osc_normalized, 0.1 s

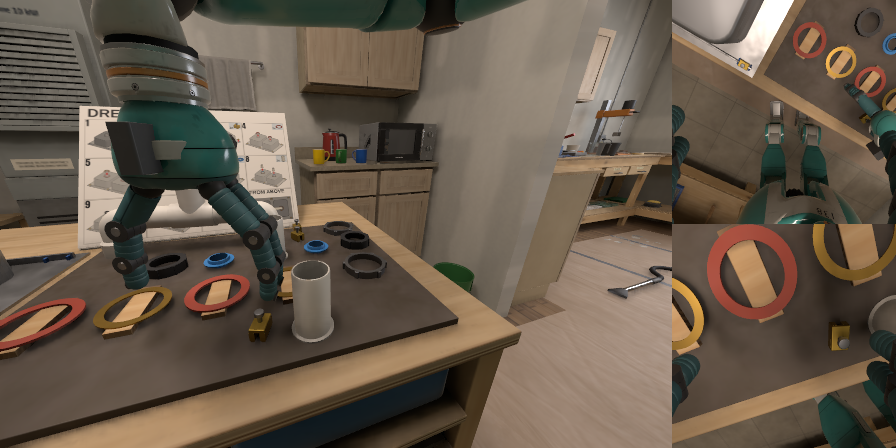R 394 -114 74, 0 1 -100, -74 -67 -1, 115, tips 0 -67 145, 12 65 146, -12 66 146. L 468 72 349, 0 0 -100, 0 -100 0, 126, tips 0 75 145, 12 -74 147, -12 -74 147. Base. Head -46 20. Camera 172 -67 196, 65 -67 -34, -72 -70 0

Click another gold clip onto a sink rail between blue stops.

[-0.006, 0.004, -0.031, 0.000, 0.000, 0.000, -0.82, 0.000, 0.000, 0.000, 0.000, 0.000, 0.000, 0.000, 0.000, 0.000, 0.000, 0.000, 0.000, 0.000, 0.000, 0.000, -1.00, 0.000, 0.000, 0.000, 0.000, 0.000, 0.000, 0.000, 0.000, 0.000, 0.000, 0.000, 0.000, 0.000, 0.000]
